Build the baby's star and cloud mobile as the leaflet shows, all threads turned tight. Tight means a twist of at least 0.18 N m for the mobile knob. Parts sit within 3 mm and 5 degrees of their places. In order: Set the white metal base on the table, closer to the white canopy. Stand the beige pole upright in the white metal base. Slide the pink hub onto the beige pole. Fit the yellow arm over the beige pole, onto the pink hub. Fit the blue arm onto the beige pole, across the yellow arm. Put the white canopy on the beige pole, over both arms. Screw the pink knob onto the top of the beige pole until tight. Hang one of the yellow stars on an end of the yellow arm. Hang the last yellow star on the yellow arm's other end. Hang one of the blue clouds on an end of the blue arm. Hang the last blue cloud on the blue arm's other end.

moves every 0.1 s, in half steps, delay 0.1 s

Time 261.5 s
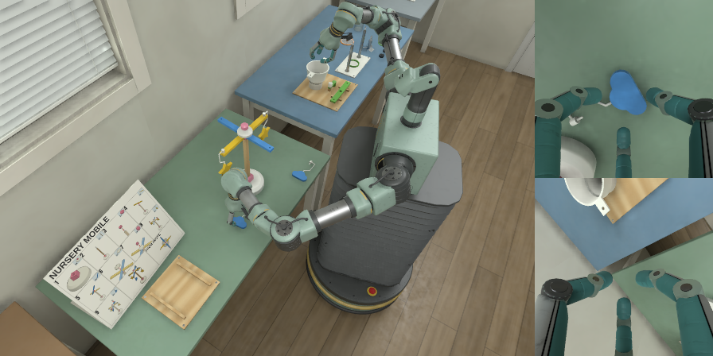C552 R551724594469591528481523405032t500476646i521512646m479512646e622698615 L468811448500600500452500413052t500535646i529483646m471483646e512749393

L501532498t500502501i503498501m497499501
L501526498
L501520498m496498501
hold
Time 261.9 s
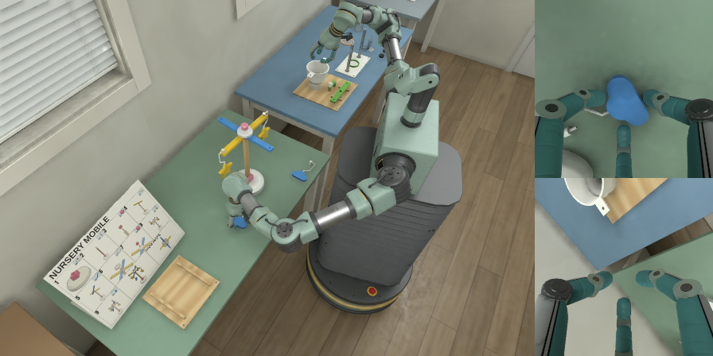C552 R551724594469591528481523405032t500476646i521512646m479512646e622698615 L468817448500600500452500412053t500535646i530483646m470483646e513752393

hold
hold
L503500499t500496500i497502500m504502500
Lt500488500i490506500m510506500
hold
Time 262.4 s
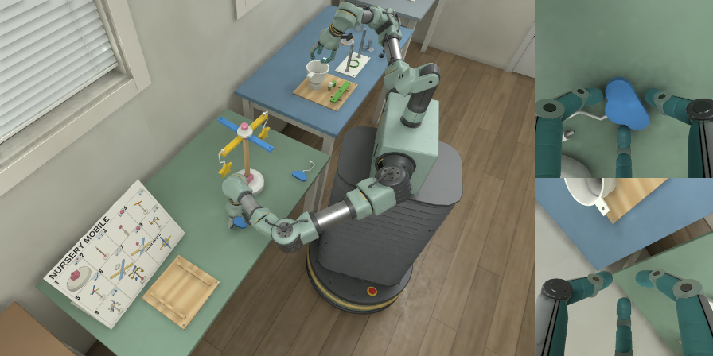C552 R551724594469591528481523405032t500476646i521512646m479512646e622698615 L467818448500600501452500412052t500534647i530483646m471483647e513752394

Lt500496498i493504498m506503498
Lt500491496i487507495m512507495
Lt500484493i481512490m519512490
Lt500482493i481512490m519512490
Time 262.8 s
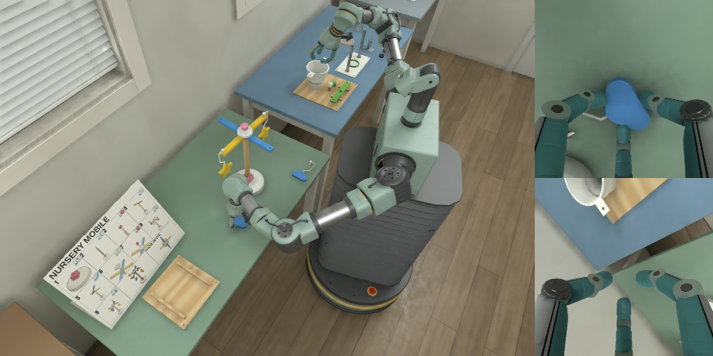C552 R551724594469591528481523405032t500476646i521512646m479512646e622698615 L468818448500600500452500412039t500528646i523486646m477486646e513752394

Li482512491m518512491
hold
Lm517512491
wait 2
L501492498
L501482498
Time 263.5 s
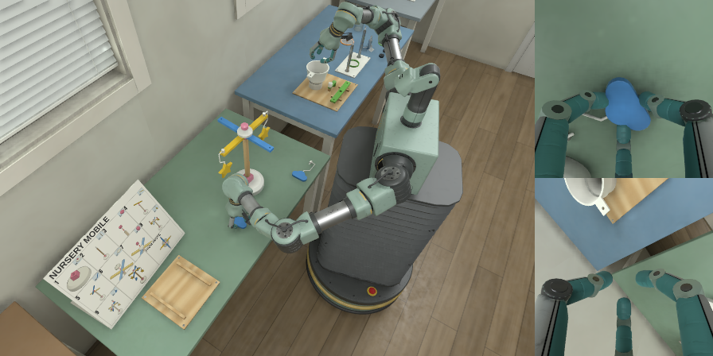C552 R551724594469591528481523405032t500476646i521512646m479512646e622698615 L467818448500600500452500412037t500528646i523487645m478487645e513752394

L503462499
L506442502503500497500
L513430505512500490500
L519430507522502482500i483513491m516513491
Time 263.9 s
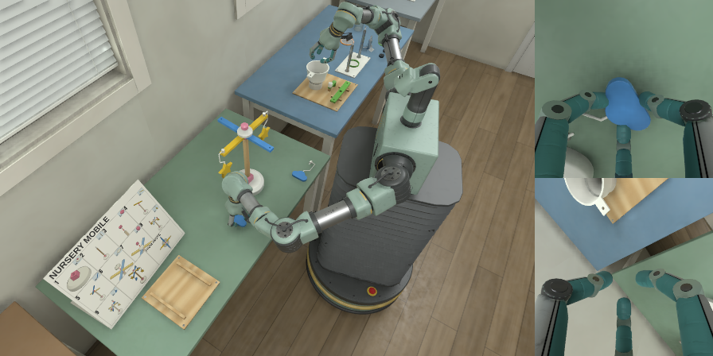C552 R551724594469591528481523405032t500476646i521512646m479512646e622698615 L468811448501600501452501413037t500528646i523487645m478487645e512748392

L524436509530504477500
L527442512533506474500
L529446513536506473500
L529448513536504473500
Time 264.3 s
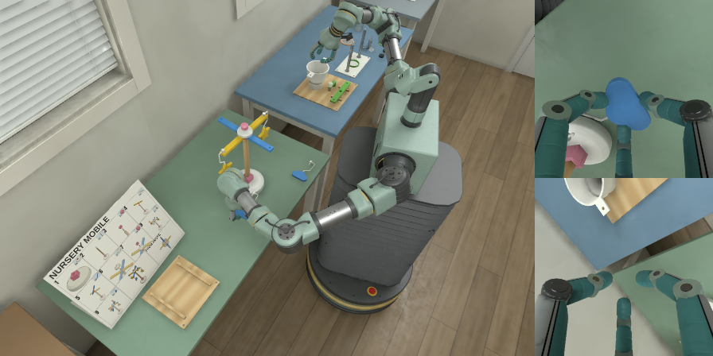C552 R551724594469591528481523405032t500476646i521512646m479512646e622698615 L472801451514597518451523416037t500528646i523487645m478487645e513746389

L527448512538504473500
L527448514538504473500
L527448514538506473500i484514491m516514491
L524448515538506473500
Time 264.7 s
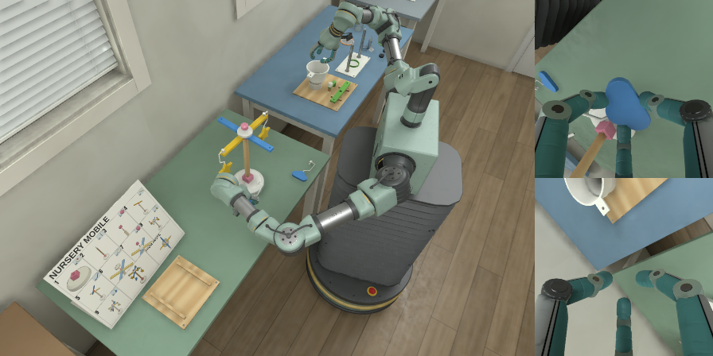C552 R551724594469591528481523405032t500476646i521512646m479512646e622698615 L477792454530587538455548425037t500528646i523487645m478487645e514746386

L522448515538504473500
L522448515538504473500
L522448515538504473500
L522448515537504475500
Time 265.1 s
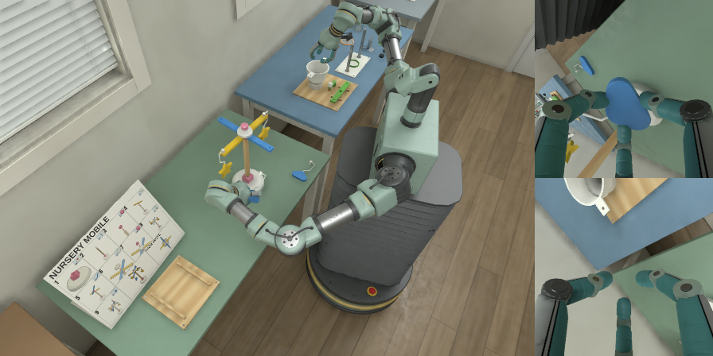C552 R551724594469591528481523405032t500476646i521512646m479512646e622698615 L481782457544571555462570440037t500528646i523487645m478488645e515748386

L522448517537504475500
L522448517537502475500
L520448516537502475500
L519448518538502473500
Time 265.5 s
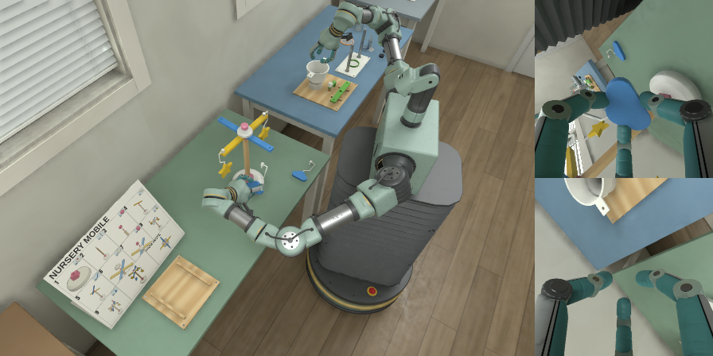C552 R551724594469591528481523405032t500476646i521512646m479512646e622698615 L485773461554550568473587458037t500528646i523487645m478488645e515751387

L518450520539502476500t500483493i485514492m515514491
L519452522539502476500
L519454522539502476500
L524458526537502475500
